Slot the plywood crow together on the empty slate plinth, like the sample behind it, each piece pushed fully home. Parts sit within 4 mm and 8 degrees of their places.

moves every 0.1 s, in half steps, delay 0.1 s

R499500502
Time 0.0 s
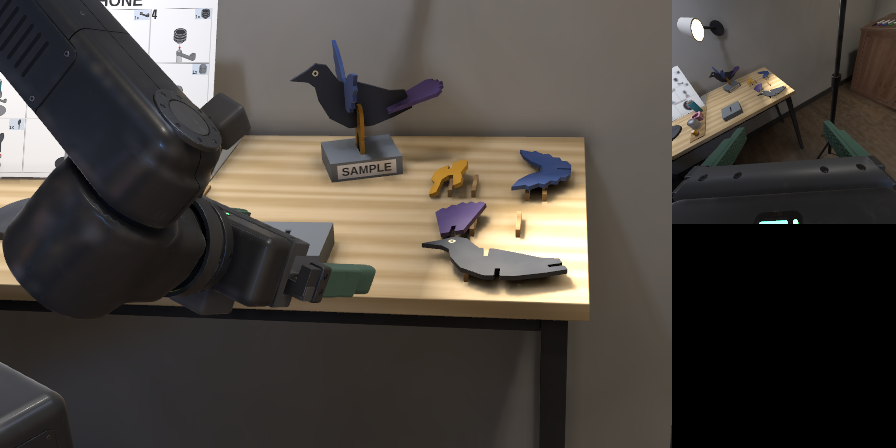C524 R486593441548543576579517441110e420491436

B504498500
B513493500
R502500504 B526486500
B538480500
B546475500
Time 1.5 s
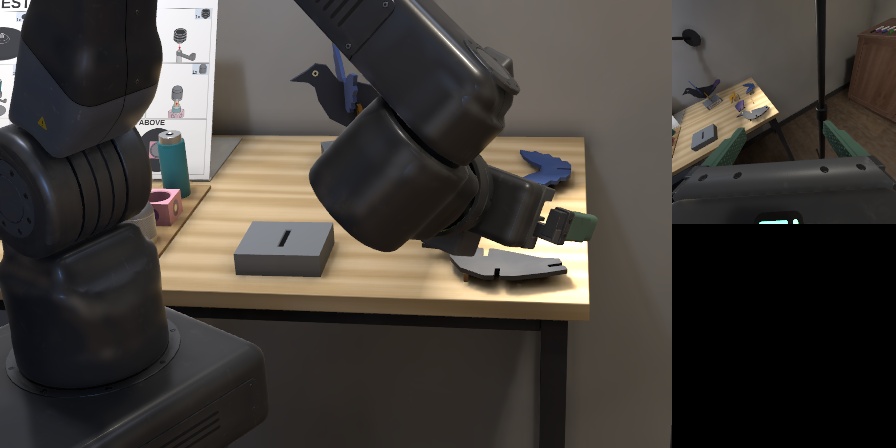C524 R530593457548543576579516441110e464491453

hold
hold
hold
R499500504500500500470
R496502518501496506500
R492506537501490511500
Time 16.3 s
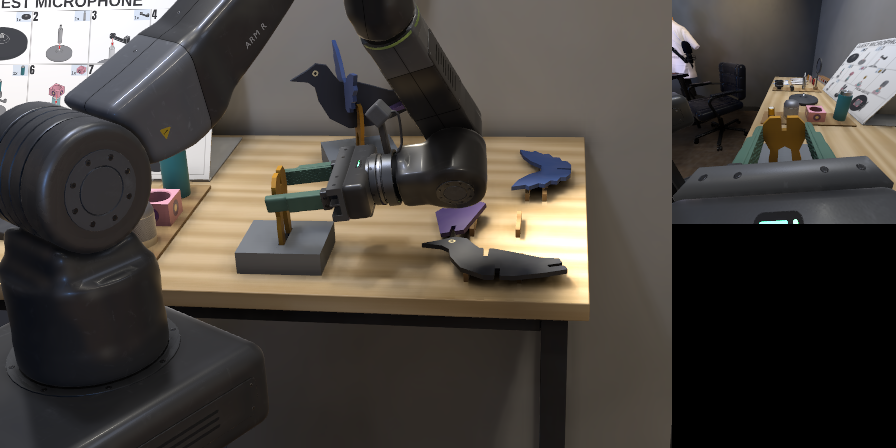C524 R470636575403513519517488598056e499539548

R502502501495500503500
R502506501492500504500
R500510500
R500514500
R500516500496500499500
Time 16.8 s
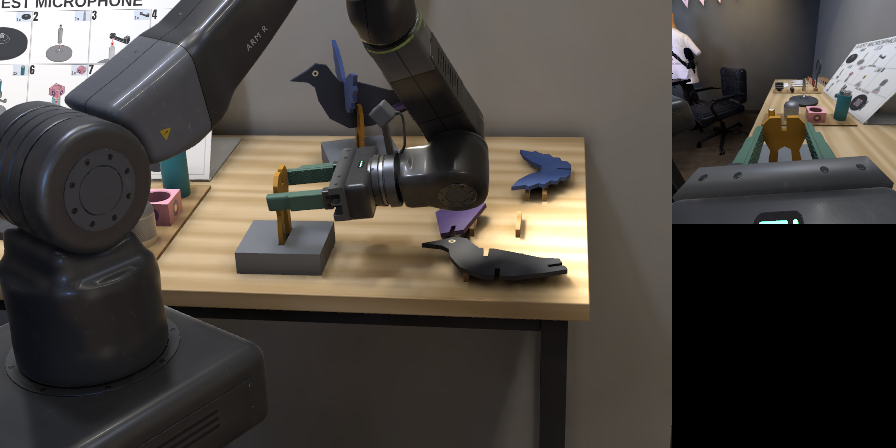C524 R470637576402511518517492598056e500542549

R498514499
R498514499
R498514499
R498516499
R498516499
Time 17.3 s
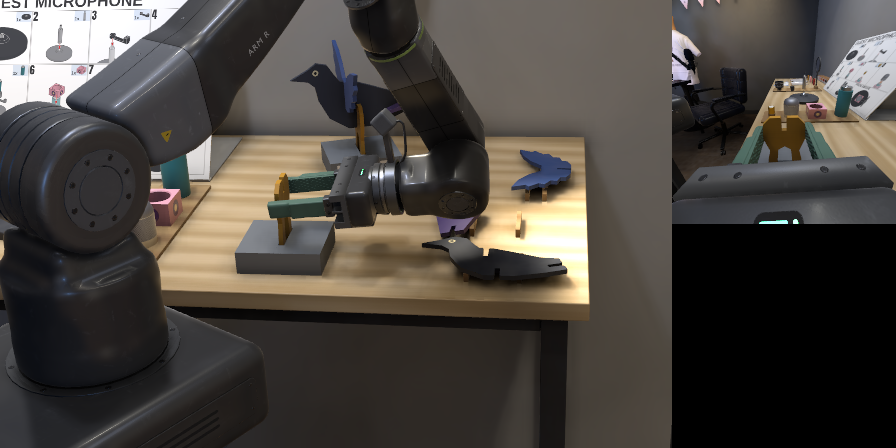C524 R470639576402511518517493598056e500544550

R498514499
R498512499
R498510499
R498512499
hold
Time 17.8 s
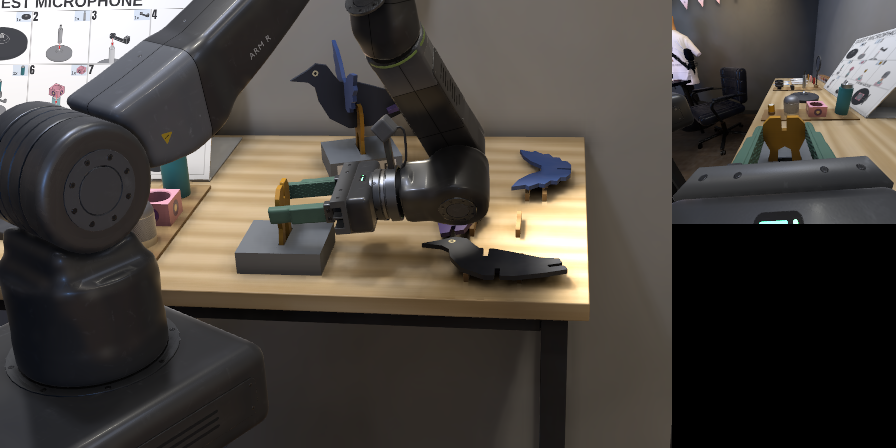C524 R470641576402510518517493598056e501545551

hold
R497510498
hold
hold
R498500499500500500500
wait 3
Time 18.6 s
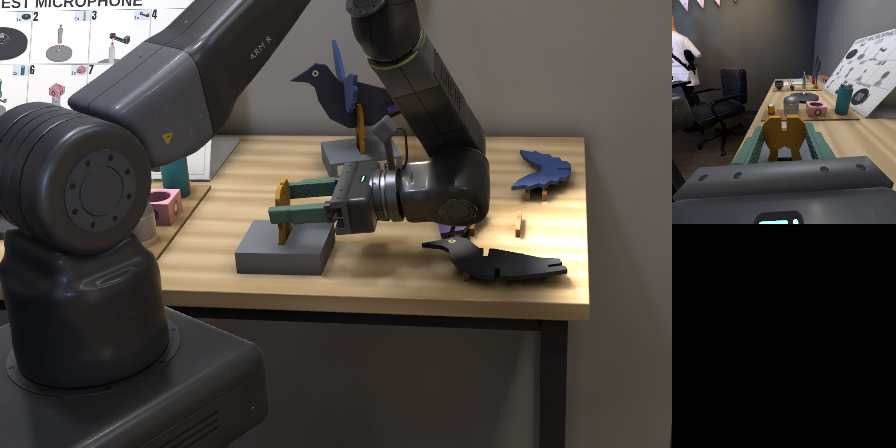C524 R470641576402510518517493598056e501545550

R498498499
hold
hold
hold
R498498499500500500515
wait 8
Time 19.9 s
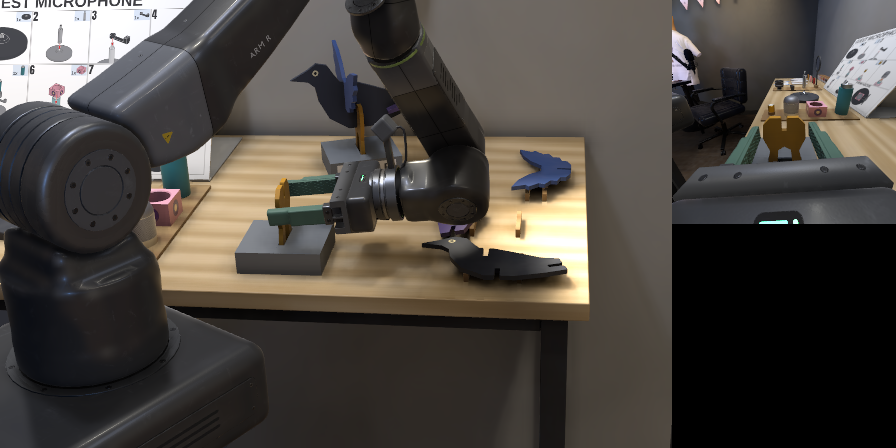C524 R470640576402510518517493598071e501545550

hold
R511498496500500497500
R522494492
R535484492501502498500
R543474488502498497500
R541478476501488483500
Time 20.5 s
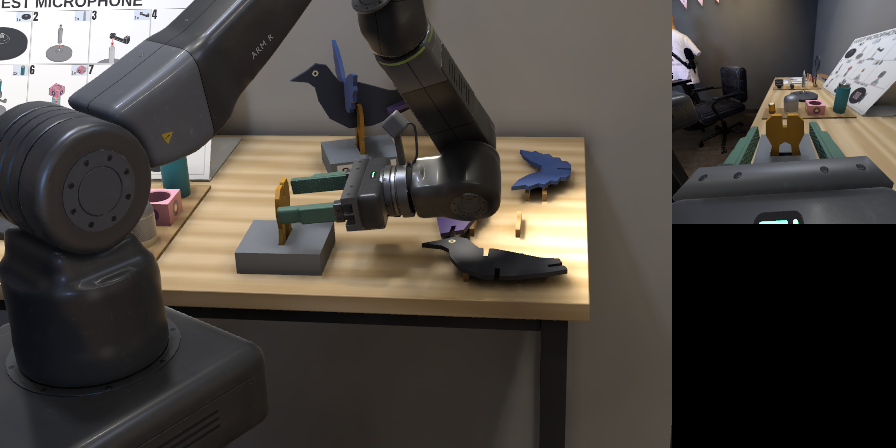C524 R476638575402512518518493598071e503543546

R533488467502476468500
R524496463504466460500
R521502460503460454500
R519504459503456454500
R521504460503454457500
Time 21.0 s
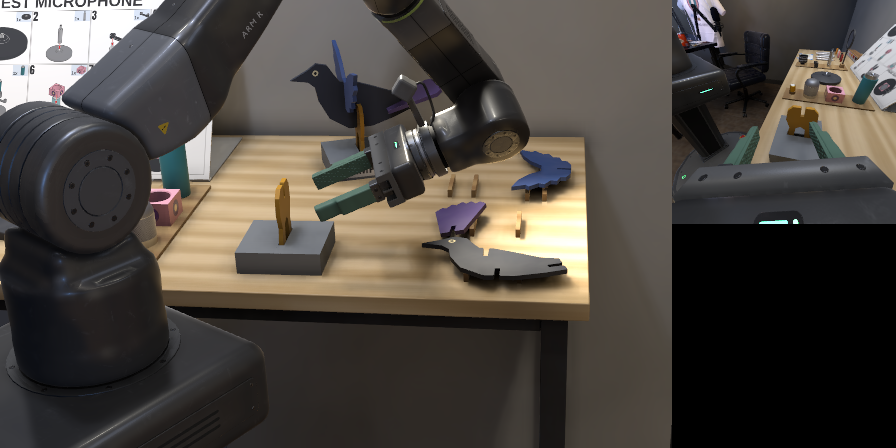C524 R485636565410544492486490599071e493529545

R522506466502450461500
R523508470503448464521
R525510474502446468500
R529508479501444470500
R531508483498442473500
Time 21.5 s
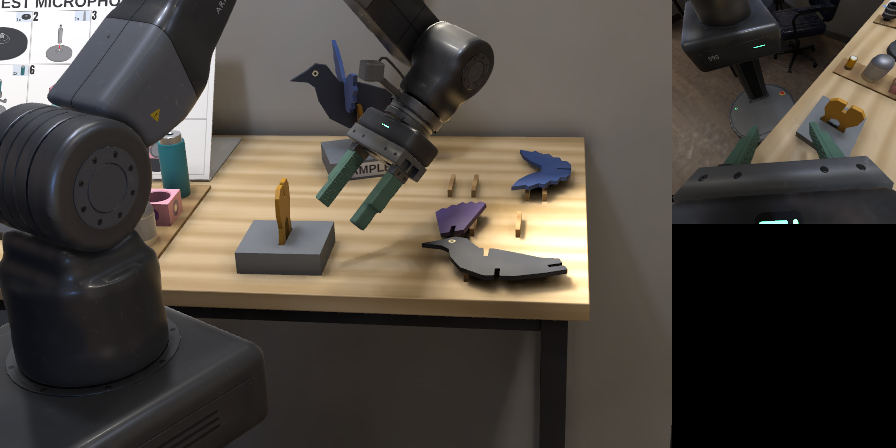C524 R493639557447572454436501577088e480522549

R534508486498442476500
R534510489496442479500
R535508492494440482500
R535508494493438487500
R536508496491438488500
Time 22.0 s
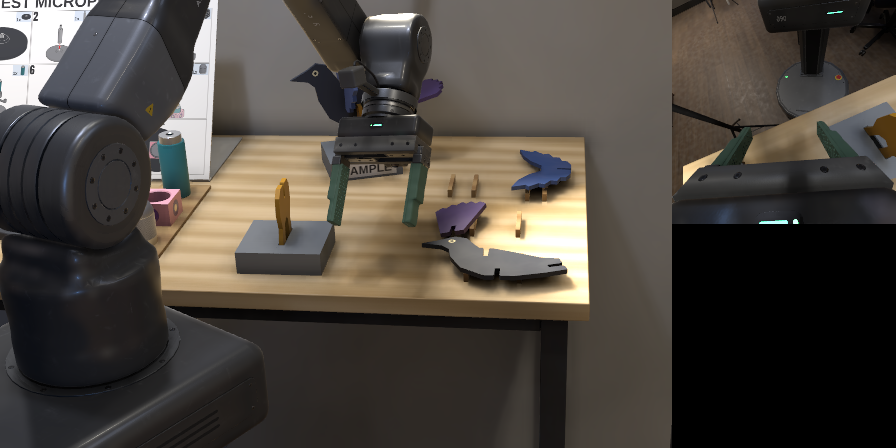C524 R502641554489575435408517535092e470522555

R537510498489440491500
R537510501487440495500
R538508504487440497500
R538508504487440500500
R538510504486440502500
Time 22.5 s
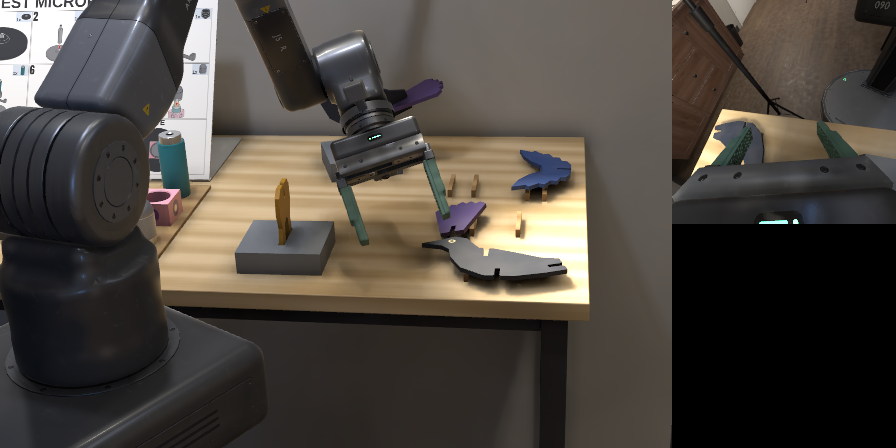C524 R513643555532567433405522477092e465524560

R538510507483440502500
R540510511482442506500
R537512511483444509500
R531512509487452507500
R524508508489462507500
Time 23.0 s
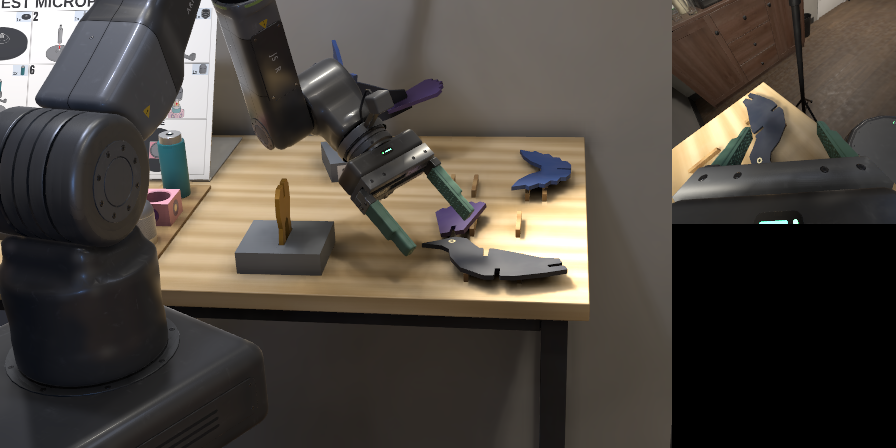C524 R523647558562560449432509427092e467527561

R519506505492472507500
R513504503495480503500
R507502501496488502500
R504500501499494502500
hold
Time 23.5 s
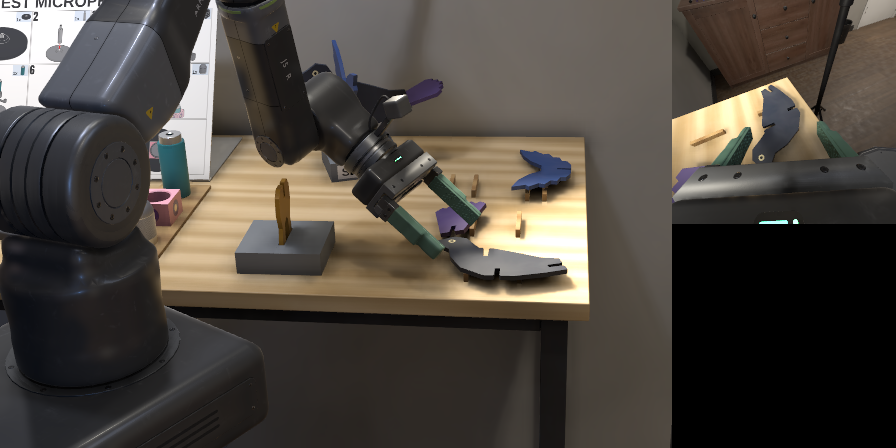C524 R527648560568560459448501414092e470527559

hold
hold
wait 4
R508504493
R519512489499500502500
R530522485500498503500
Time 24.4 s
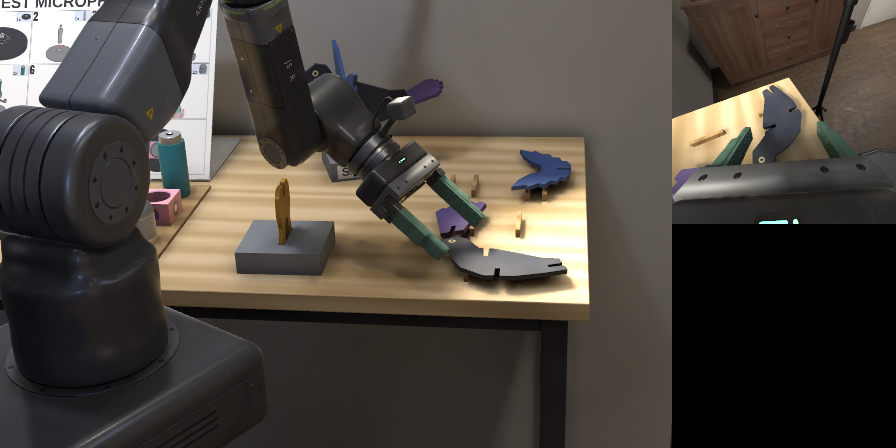C524 R530650558568561459448500414092e473528559

R536526480500498503500
R533526480
R525522484
R517516488
R512508491
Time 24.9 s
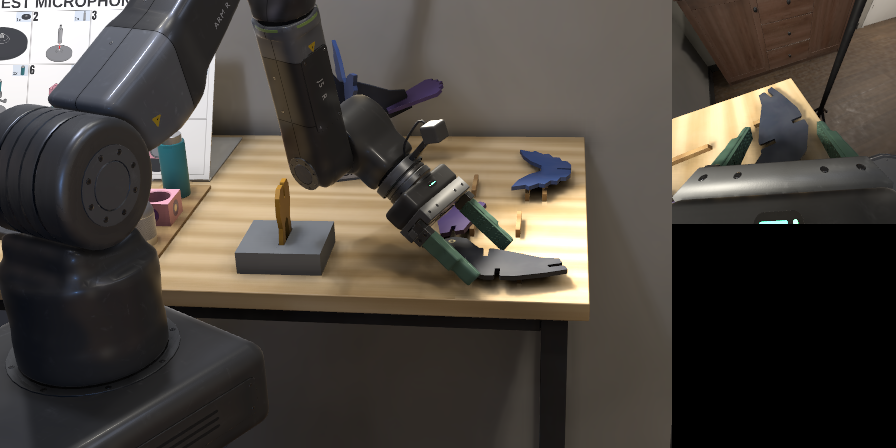C524 R538656554568562460449500414092e482533558

R507504495
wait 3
R498500499500500500465
hold
hold
R500498497
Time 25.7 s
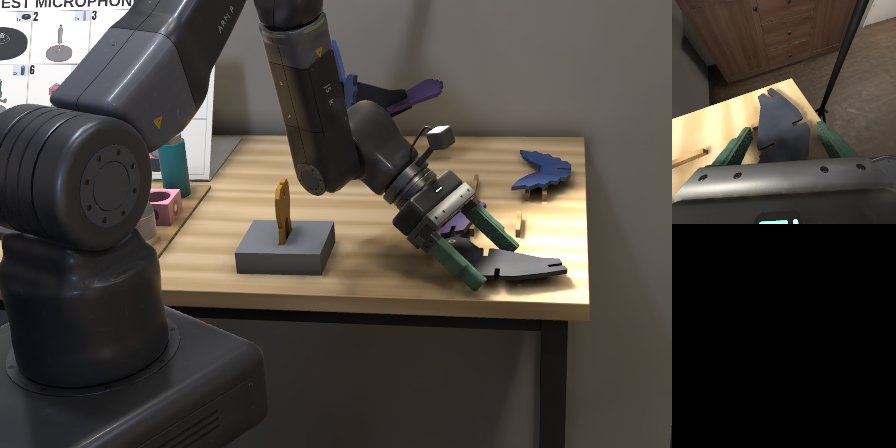C524 R538657554568562460449500414092e483534557

hold
hold
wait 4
R498482499
R494466501503500500500
R474452507515500497500
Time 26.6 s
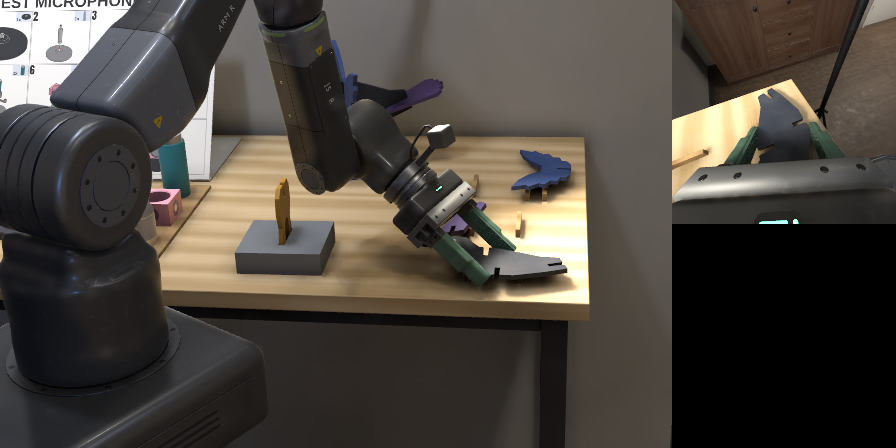C524 R538655554568562460449500414071e481531556

R453444514529500495500
R436444521542500492500
R425450525550500491500
R423458526552500492500
R427464525549500493500
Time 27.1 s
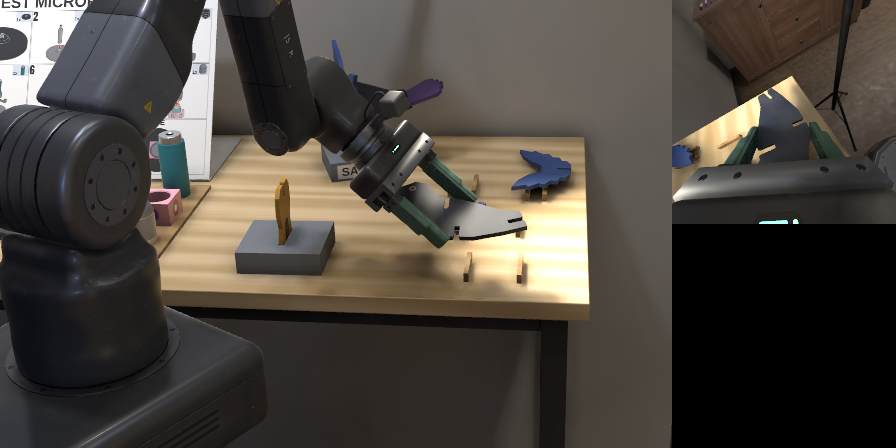C524 R523641559572567483451533420071e468513547

R430468524549500493500
R433470524549500493500
R432468523550500491500
R429466526553500491500
R425464528555500492500
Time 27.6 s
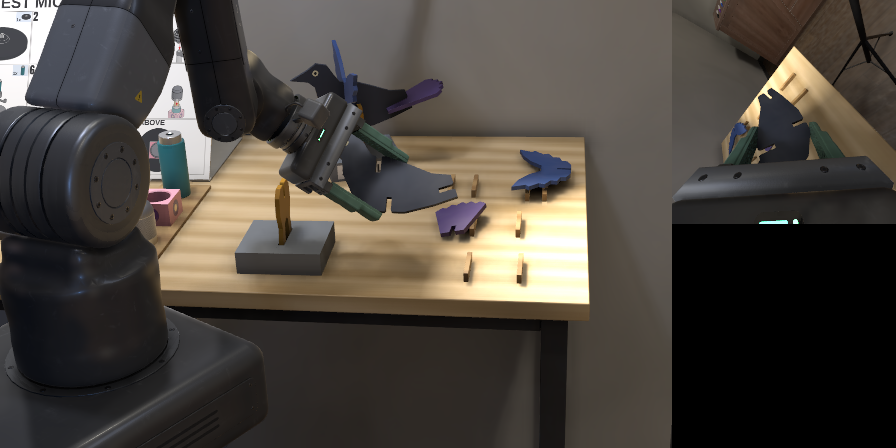C524 R503632566578561514455570445071e458506543

R421462527556500490500
R416462526557500489500
R416464526557500489500
R427472525550500491500
R442484518539500492500
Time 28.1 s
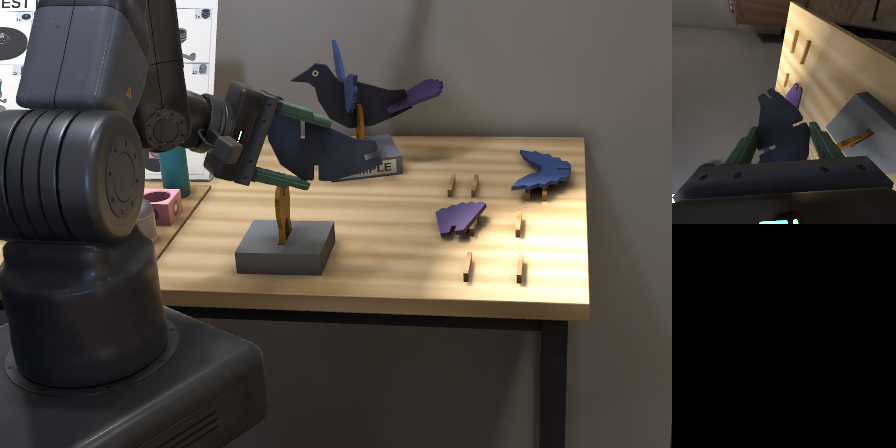C524 R481622574582538542463592489071e440510552

R461500510527500495500
R476512504515500497500
R492514501
R498510499
hold
